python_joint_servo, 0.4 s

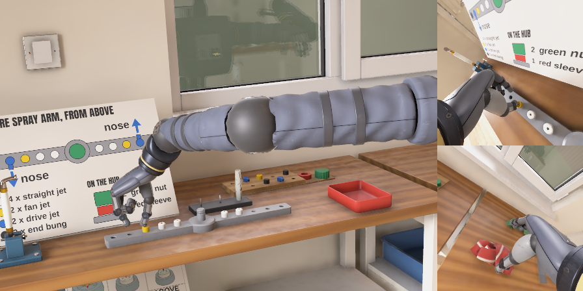R joints 87 40 -62 108 -118 98 -122, 556 -160 1052, 0 1 -100, 100 0 0, 96, tips 15 -12 123, 21 106 124, 4 106 125, -13 107 122, -28 104 102. L joints 77 83 -91 65 62 -56 64, 463 745 842, 1 -2 -100, -36 -93 1, 11, tips 15 -28 124, 15 -66 125, 6 -44 74, -10 -40 66, -21 -39 60. Torso joints 616. Base. Camera -806 761 1314, 96 -16 -24, -18 -98 -6
right.servo_j([1.524, 0.699, -1.091, 1.883, -2.063, 1.713, -2.121])
right.gripper.move(0.096)
right.move_thumb(0.015, -0.012, 0.123)
right.move_index(0.021, 0.106, 0.124)
right.move_middle(0.004, 0.106, 0.125)
right.move_ring(-0.013, 0.107, 0.122)
right.move_little(-0.028, 0.104, 0.102)
left.servo_j([1.342, 1.441, -1.581, 1.137, 1.077, -0.986, 1.124])
left.gripper.move(0.011)
left.move_thumb(0.015, -0.028, 0.124)
left.move_index(0.015, -0.066, 0.125)
left.move_middle(0.006, -0.044, 0.074)
left.move_ring(-0.010, -0.040, 0.066)
left.move_little(-0.021, -0.039, 0.060)
torso.move(0.616)
base.move(0.000, 0.000, 0.000)

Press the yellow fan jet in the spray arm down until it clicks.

right.servo_j([1.525, 0.706, -1.086, 1.889, -2.057, 1.714, -2.122])
left.servo_j([1.387, 1.469, -1.536, 1.202, 1.031, -1.084, 1.115])
left.gripper.move(0.012)
left.move_thumb(0.016, -0.028, 0.126)
left.move_index(0.015, -0.065, 0.125)
left.move_little(-0.022, -0.039, 0.059)
torso.move(0.615)
